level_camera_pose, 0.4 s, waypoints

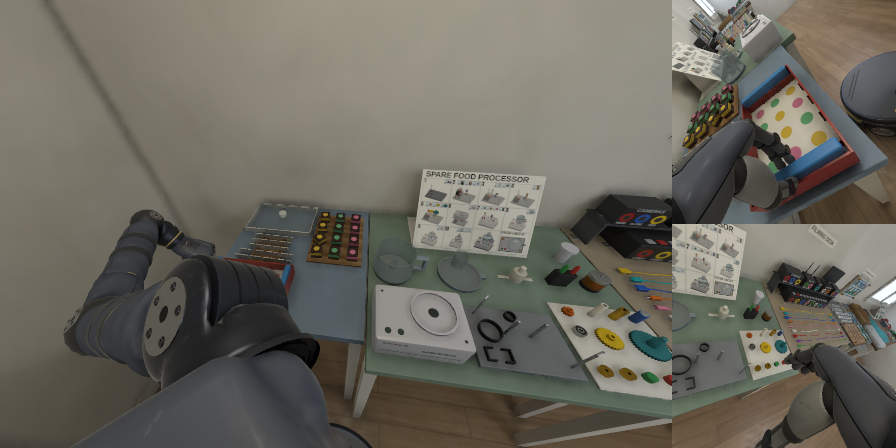R 489 308 78, 0 100 0, 81 0 59, 96, tips 15 -12 123, 21 106 124, 4 106 125, -13 107 122, -28 104 102. L -412 597 434, 0 100 0, -99 0 11, 14, tips 15 -32 124, 24 -61 126, 7 -61 125, -10 -43 56, -22 -42 51. Base. Head 54 41. Camera 660, 0 66 75, 100 0 0
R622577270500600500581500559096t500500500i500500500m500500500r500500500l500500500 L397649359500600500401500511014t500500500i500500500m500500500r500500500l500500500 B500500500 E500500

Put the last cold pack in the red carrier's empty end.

R622577269 L397650358500600500401500511019t500503500i500497500m500497500
